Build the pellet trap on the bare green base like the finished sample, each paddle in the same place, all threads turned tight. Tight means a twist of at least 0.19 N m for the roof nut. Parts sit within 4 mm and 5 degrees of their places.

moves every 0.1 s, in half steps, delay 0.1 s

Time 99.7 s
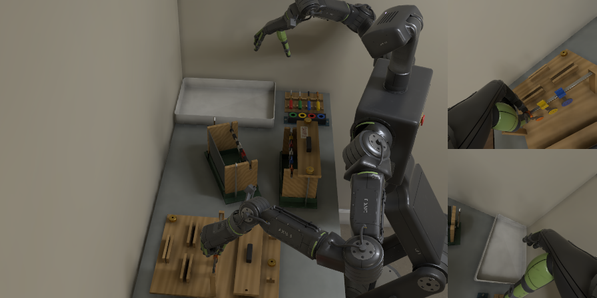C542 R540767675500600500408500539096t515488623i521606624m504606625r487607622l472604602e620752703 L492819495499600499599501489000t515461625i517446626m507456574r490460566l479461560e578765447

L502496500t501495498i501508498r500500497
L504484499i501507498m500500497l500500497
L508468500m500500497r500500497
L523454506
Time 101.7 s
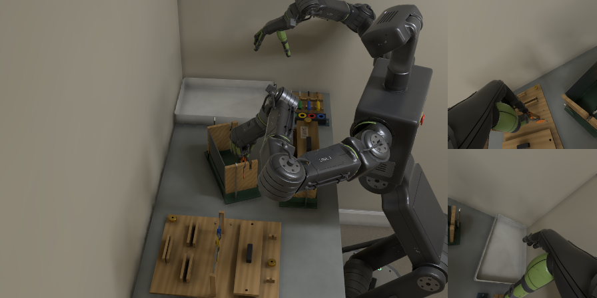C542 R540767675500600500408500539096t515488623i521606624m504606625r487607622l472604602e620752703 L512780556499600499600501509000t515462625i517449626m507456569r490459561l478459555e532729479

L509494607500492500500e457462627
L505494606500492500500e469472626
L501496607502490500500e479480622
L499496605502490499500e488488618
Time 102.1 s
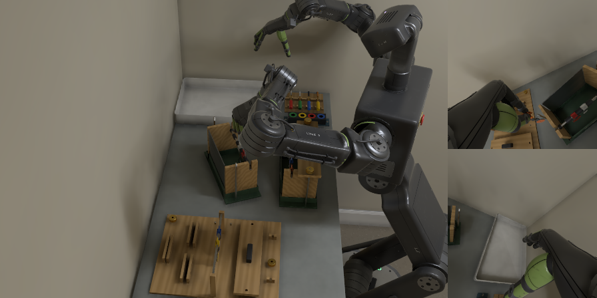C542 R540767675500600500408500539096t515488623i521606624m504606625r487607622l472604602e620752703 L513779579500600499599501516000t515462625i517449626m507456569r490459561l478459555e522721506

L499496605502492500500e497494615
L500504603502492500500e502502610
L501518599502492500500
L497540588502492500500
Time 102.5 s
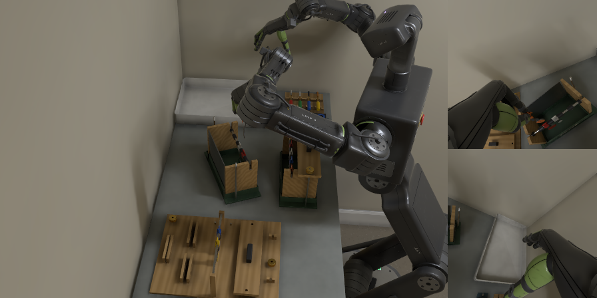C542 R540767675500600500408500539096t515488623i521606624m504606625r487607622l472604602e620752703 L512780602500600499597500523000t515462625i517449626m507456569r490459561l478459555e521719532

L496562575502494500500
L495578563502494500500
L494586550e507552565
L494582540502496500500
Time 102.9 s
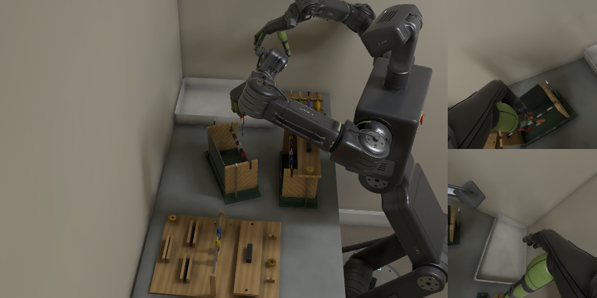C542 R540767676500600500408500539096t515488623i521606624m504606625r487607622l472604602e620752703 L511795619501600499596500528000t515462625i517449626m507456569r490459561l478459555e522727551

L496568534
L499544522502498500500
L500524510
L501508502
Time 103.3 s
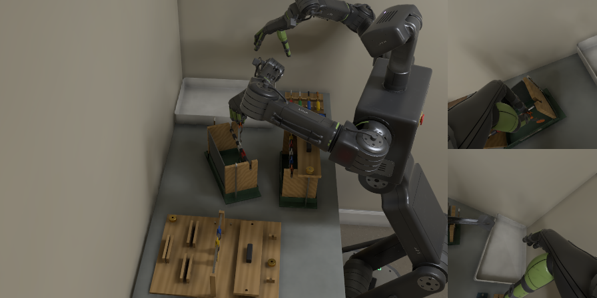C542 R540767676500600500408500539096t515488623i521606624m504606625r487607622l472604602e620752703 L510808626500600500595500530000t515462625i517449626m507456569r490459561l478459555e523737560

L500500498
hold
hold
hold
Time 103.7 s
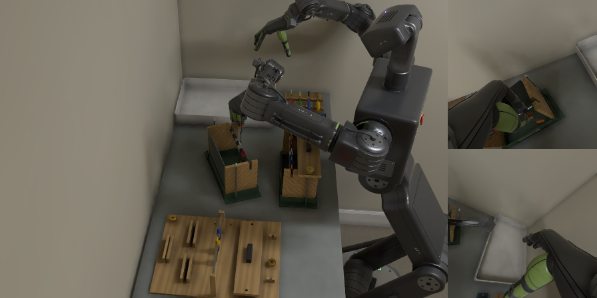C542 R540767675500600500408500539096t515488623i521606624m504606625r487607622l472604602e620752703 L510809626500600500596500530000t515462625i517449626m507456569r490459561l478459555e523738561

hold
L499498494
hold
hold
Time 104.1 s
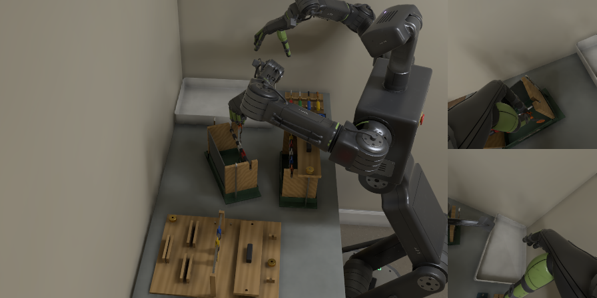C542 R540767675500600500408500539096t515488623i521606624m504606625r487607622l472604602e620752703 L510809626500600500596500530000t515462625i517449626m507456569r490459561l478460555e523738561

hold
L491500494499492504500
L480504489499486506500
L474510488499482506500t502493498i500504499
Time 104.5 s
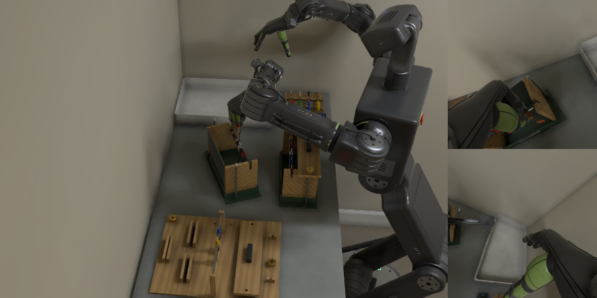C542 R540767675500600500408500539096t515488623i521606624m504606625r487607622l472604602e620752703 L509809625499600500594501533000t515462625i517449626m507456569r490459561l478460555e523738561

L474512488499482506500e498532508
L483516492499488504500e497532503
L495518495
L500514498
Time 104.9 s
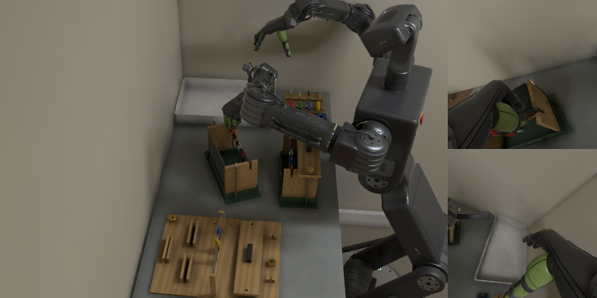C542 R540767675500600500408500539096t515488623i521606624m504606625r487607622l472604602e620752703 L504812623496600498590504543000t515461625i517448626m507456569r490459561l478459555e523743562

L503514497
L503510497
hold
hold
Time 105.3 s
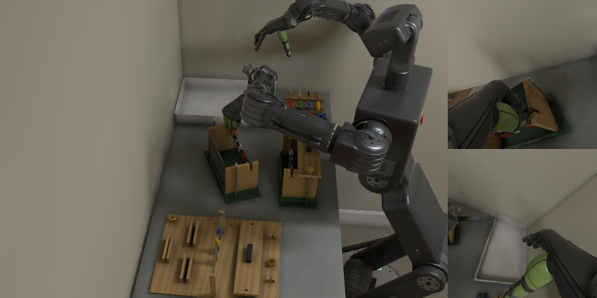C542 R540767676500600500408500539096t515488623i521606624m504606625r487607622l472604602e620752703 L504814624495600499590505543000t516461625i517448626m507456569r490459561l478460555e523744562

L501494496
L503484497
L507478498
L515476499e500502500
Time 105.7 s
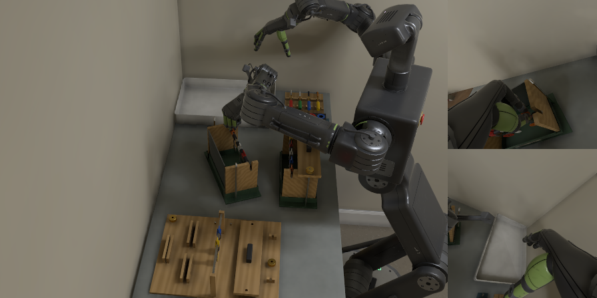C542 R540767675500600500408500539096t515488623i521606624m504606625r487607622l472604602e620752703 L504812624496600498590505543000t516461625i517448626m507456569r490459561l478460555e523744562

L524480504e501514504
L527486507e502522509
L525490506e502520507
L518494502e502514507
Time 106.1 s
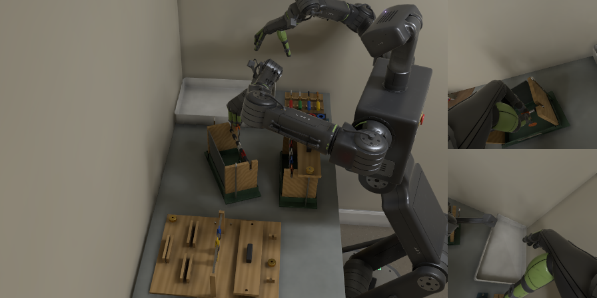C542 R540767675500600500408500539096t515488623i521606624m504606625r487607622l472604602e620752703 L509809625496600498590505543000t516461625i517448626m507456569r490459561l478460555e523746562

Lt500494498e502510507
hold
hold
hold
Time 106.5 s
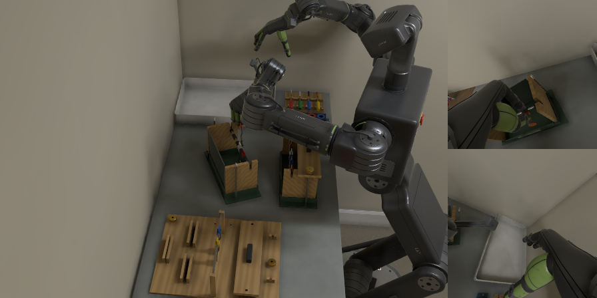C542 R540767675500600500408500539096t515488623i521606624m504606625r487607622l472604602e620752703 L510809625496600498590505543000t515461625i517448626m507456569r490459561l478460555e523748563

hold
L501498496504500501500
L499498496510500502500
L498498493517502506500
L497500489525502508500
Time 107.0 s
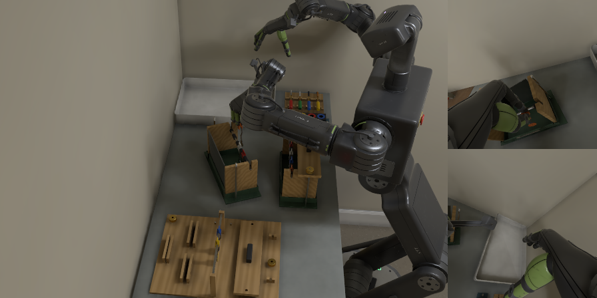C542 R540767676500600500408500539096t515488623i521606624m504606625r487607622l472604602e620752703 L510809625495600501590504543000t515461624i517448626m507456569r490459561l478459555e522748562

L495500488531502509500
L493500488530502511500
L488502489525502508500
L484506490515502506500
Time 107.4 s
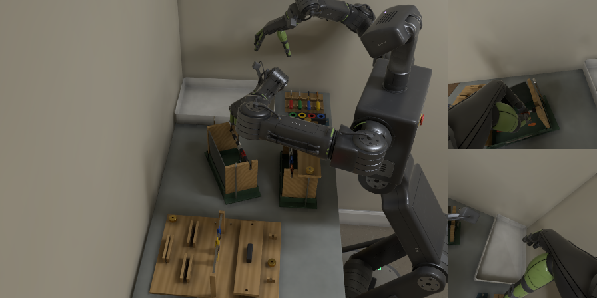C542 R540767675500600500408500539096t515488623i521606624m504606625r487607622l472604602e620752703 L508809624488597522591502542000t515461624i517448626m507456569r490459561l478460555e518749553

L483506492507500504500
L487504493504500501500
L493502494
hold
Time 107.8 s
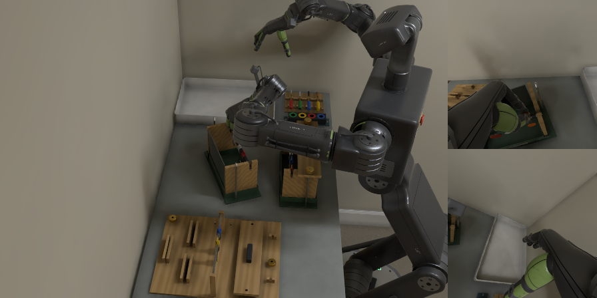C542 R540767675500600500408500539096t515488623i521606624m504606625r487607622l472604602e620752703 L505810623485595529591501541000t515461624i517448626m507456569r490459561l478460555e517751548

L501498496
hold
hold
L500504498
L500512498501500502500
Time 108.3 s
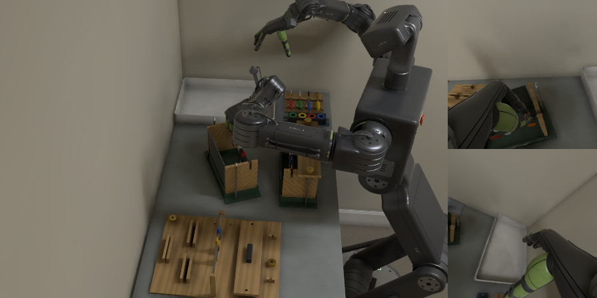C542 R540767675500600500408500539096t515488623i521606624m504606625r487607622l472604602e620752703 L505811623486595529591501541000t515461624i517448626m507456569r490459561l478460555e516751547

L500516498
L501514496
L501510496
L501508496
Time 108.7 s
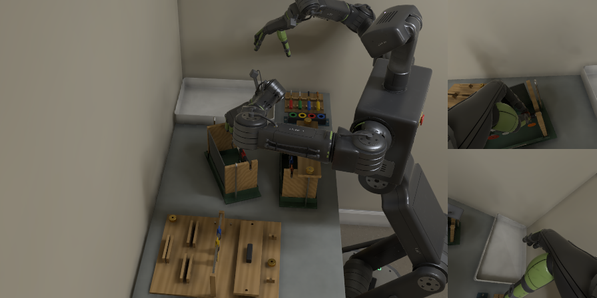C542 R540767675500600500408500539096t515488623i521606624m504606625r487607622l472604602e620752703 L504814623485594530591502541000t515461624i517448626m507456569r490459561l478460555e517753548

L500504498e501496504
hold
hold
hold
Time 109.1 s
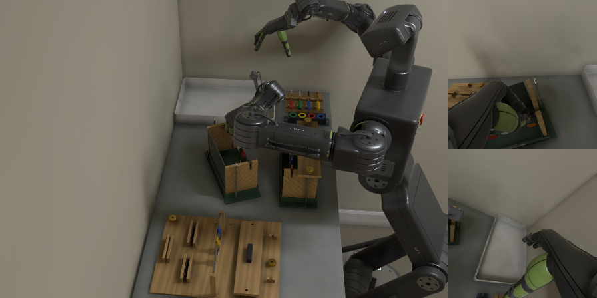C542 R540767675500600500408500539096t515488623i521606624m504606625r487607622l472604602e620752703 L504815623485594530591502541000t515461624i517448626m507456569r490459561l478460555e517753548

Lt500495499i501503499
Lt500498500i500501500
Lt500501500i500499500
Lt500503499i499496500
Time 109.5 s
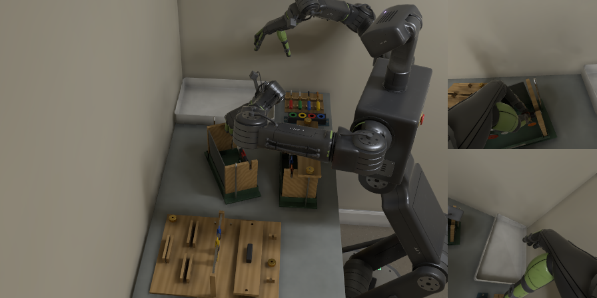C542 R540767675500600500408500539096t515488623i521606624m504606625r487607622l472604602e620752703 L504815623485594530591502541000t515462625i517448626m507456569r490459561l478460555e517753548

Lt500505499i499494500
Lt500508499i498484500m500500503r500500502l500500502
Lt500506500m500500504r500501503
Lt500501500i499493498m500500504
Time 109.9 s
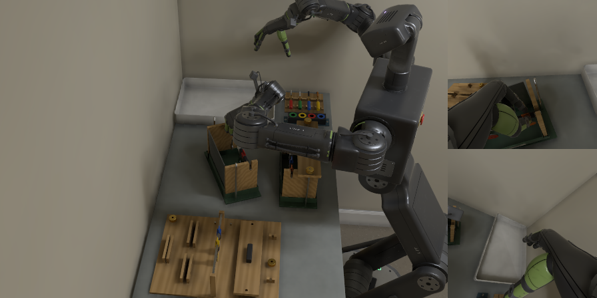C542 R540767675500600500408500539096t515488623i521606624m504606625r487607622l472604602e620752703 L504815623485594530591502541005t515469624i515441627m507456570r490459562l478460556e517753548

Li500500499r500501503l500500502
Li500503500m500500502r500500502
Lr500500502
Lt500499500l501501501
L501496496
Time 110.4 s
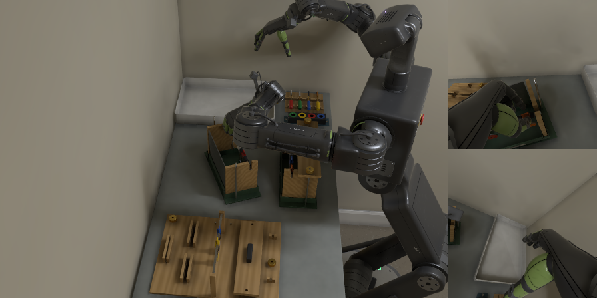C542 R540767675500600500408500539096t515488623i521606624m504606625r487607622l472604602e620752703 L504815623485594530591502541006t515468624i515438625m507456574r490460566l478460558e517753548

L501480496
L500464490l500501501
L497458460498504500500
L493460428494508499500
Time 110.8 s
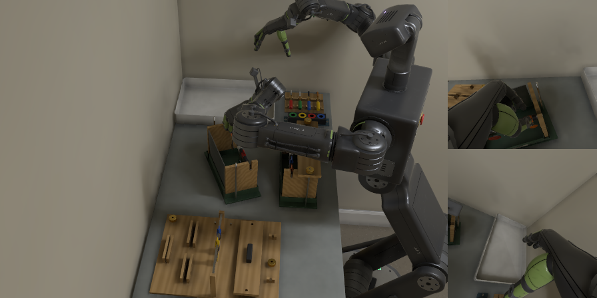C542 R540767676500600500408500539096t515488623i521606624m504606625r487607622l472604602e620752703 L504811622485594530591502541005t515468624i515438625m507456574r490460566l478461559e516751547

L492462407495512497500e485468408
L491464399493512496500e491468401
L490466399493512496500e499470395
L491470399491514496500e507478395
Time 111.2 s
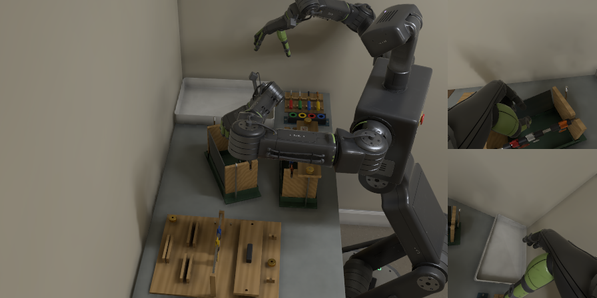C542 R540767675500600500408500539096t515488623i521606624m504606625r487607622l472604602e620752703 L502803602489596526594502533005t515468624i515438625m507456574r490460566l478461560e514744528

L491476399490514498500e514482390
L490482397492512498500
L489492394492512498500
L489498394490514498500
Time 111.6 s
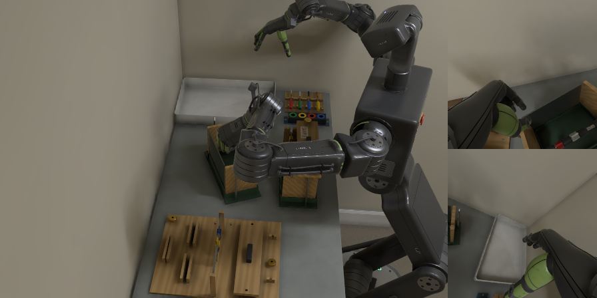C542 R540767675500600500408500539096t515488623i521606624m504606625r487607622l472604602e620752703 L501799580493597521597502523005t515468624i515438625m507456574r490460566l478461560e517741504

L490500395490514498500e550506395
L490502397490512498500e558508397
L492502397492512498500e568518399
L492504397492514498500
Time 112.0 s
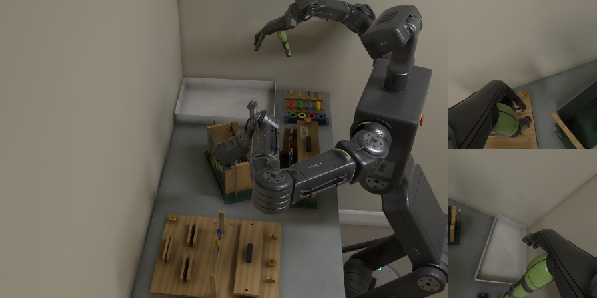C542 R540767675500600500408500539096t515488623i521606624m504606625r487607622l472604602e620752703 L499799558497599515599501514005t515468624i515438625m507456574r490460566l478461560e528742480

L490508397490514498500
L490516397490512500500
L490522399492512500500
L491528401492512500500
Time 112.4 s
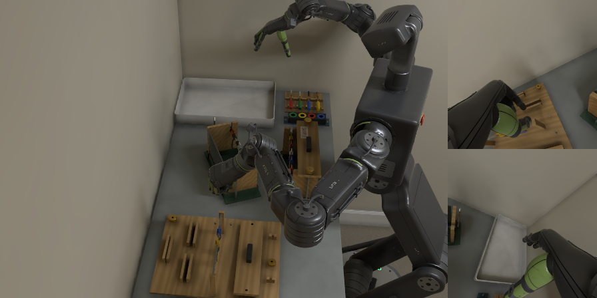C542 R540767675500600500408500539096t515488623i521606624m504606625r487607622l472604602e620752703 L497802535499600509600501504005t515468624i515438625m507456574r490460566l478461560e545749461

L491530403490512500500
L492530405490512500500
L494528416492512500500
L495524429494510501500e553520484
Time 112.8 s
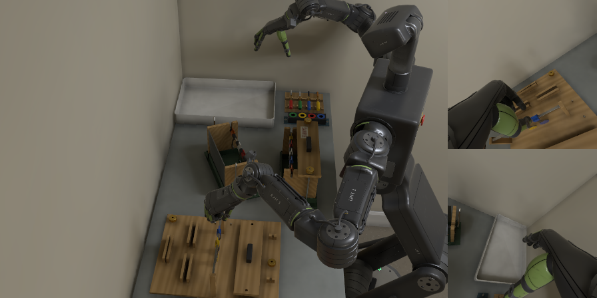C542 R540767675500600500408500539096t515488623i521606624m504606625r487607622l472604602e620752703 L494809514500600503600500495005t515468624i515438625m507456574r490460566l478461560e563755451

L497514452496506501500e533516492
L500506475
L502502490
hold
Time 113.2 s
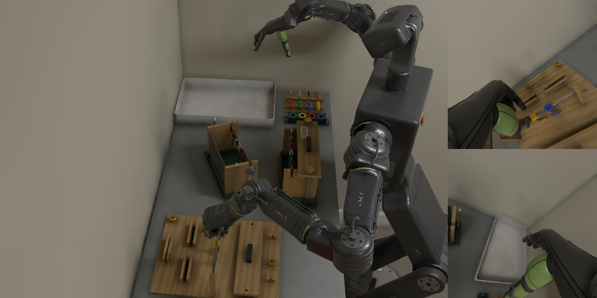C542 R540767675500600500408500539096t515488623i521606624m504606625r487607622l472604602e620752703 L494812505500600500600500491005t515468624i515438625m507456574r490460566l478461560e572757448

L502496500
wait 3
L503498503
L503498505
hold
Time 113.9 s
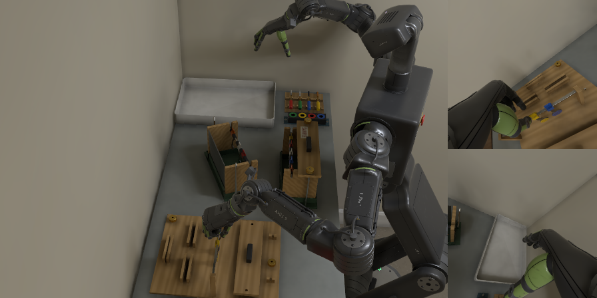C542 R540767675500600500408500539096t515488623i521606624m504606625r487607622l472604602e620752703 L494812505500600500600500491005t515468624i515438625m507456574r490460566l478461560e572757448

hold
hold
L502508500498502501500
L502518500
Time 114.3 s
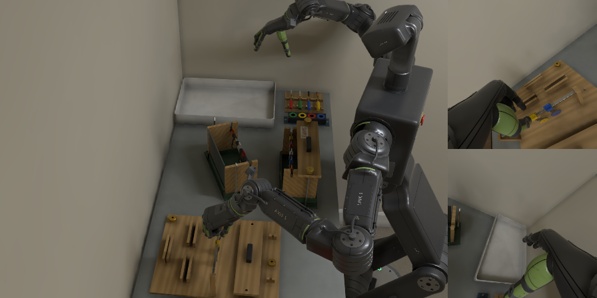C542 R540767675500600500408500539096t515488623i521606624m504606625r487607622l472604602e620752703 L494812506500600500600500491005t515468624i515438625m507456574r490460566l478461560e572757448

L501526502
L501526502500502502500
L502522500
L502512500500502500500
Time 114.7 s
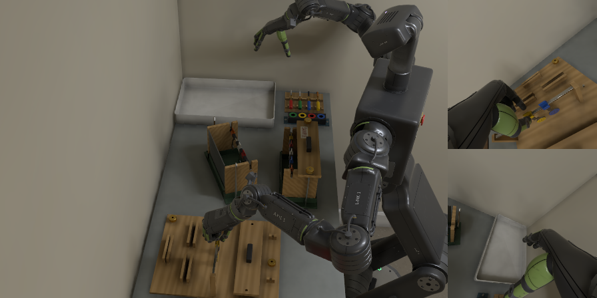C542 R540767675500600500408500539096t515488623i521606624m504606625r487607622l472604602e620752703 L494818506499600499599501489005t515468624i515438625m507456574r490460566l478461560e570757448

L502504500
hold
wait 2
Lt500496500i501505500
hold
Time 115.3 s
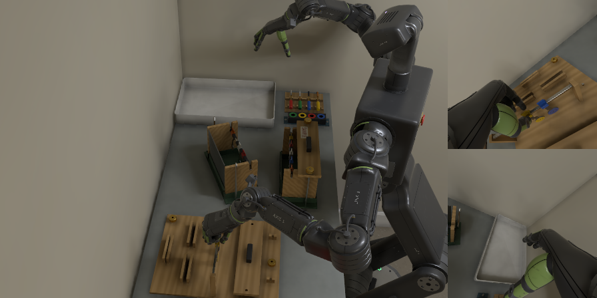C542 R540767675500600500408500539096t515488623i521606624m504606625r487607622l472604602e620752703 L493820506499600499599501488005t515468624i515438625m507456574r490460566l478461560e570757449

Lt500496500i501505500
Lt500496500i500505500
Lt500496500i500505500
Lt500496500i501505500
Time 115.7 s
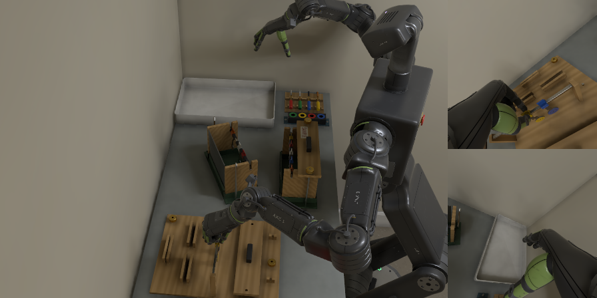C542 R540767675500600500408500539096t515488623i521606624m504606625r487607622l472604602e620752703 L493820506499600499599501488000t515463624i516444626m507456574r490460566l478461560e570757449

Lt500496500i501504499
Lt500498499i501504498l501500499
Lt500497498i500505498m500500497r500500498l501499498
Lt500495498i500506498r500500497l501500497
